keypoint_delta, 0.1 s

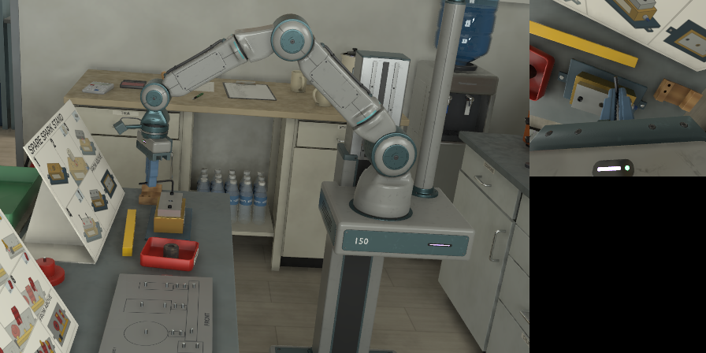R -235 621 1618, -3 100 -1, -51 0 86, 4. Base. Camera 734, 3 34 94, 100 -9 0

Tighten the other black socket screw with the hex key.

R499500502498500504503500496 B500500500
